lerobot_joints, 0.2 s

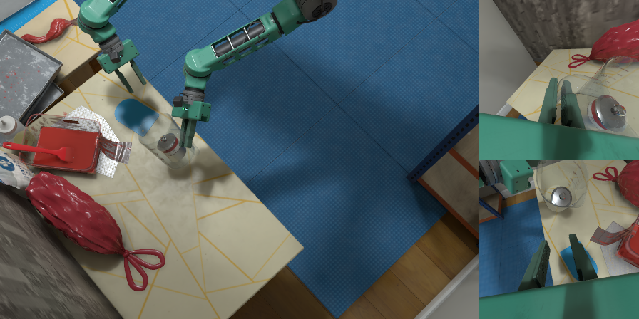R joints 8 -16 16 83 77 -89 116, 425 -111 192, 29 72 -63, 94 -34 4, 36. L joints -34 5 -20 90 84 63 44, 515 123 214, 88 36 -31, 15 -82 -55, 9. Torso joints 162. Base. Camera 859 553 1779, -25 -17 -95, -54 84 -1
{"right_j1.pos": 7.9, "right_j2.pos": -16.1, "right_j3.pos": 15.6, "right_j4.pos": 83.0, "right_j5.pos": 77.5, "right_j6.pos": -88.6, "right_j7.pos": 115.9, "right_grip.pos": 34, "left_j1.pos": -33.6, "left_j2.pos": 5.3, "left_j3.pos": -20.2, "left_j4.pos": 89.9, "left_j5.pos": 84.2, "left_j6.pos": 62.8, "left_j7.pos": 43.9, "left_grip.pos": 9, "t1.pos": 161.8, "forward.pos": 0.0, "left.pos": 0.0, "turn_left.pos": 0.0}

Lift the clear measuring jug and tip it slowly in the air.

{"right_j1.pos": 5.9, "right_j2.pos": -15.3, "right_j3.pos": 16.9, "right_j4.pos": 83.3, "right_j5.pos": 77.3, "right_j6.pos": -89.3, "right_j7.pos": 119.6, "right_grip.pos": 34, "left_j1.pos": -33.2, "left_j2.pos": 3.7, "left_j3.pos": -19.9, "left_j4.pos": 92.4, "left_j5.pos": 86.1, "left_j6.pos": 57.7, "left_j7.pos": 39.0, "left_grip.pos": 0, "t1.pos": 161.9, "forward.pos": 0.0, "left.pos": 0.0, "turn_left.pos": 0.0}
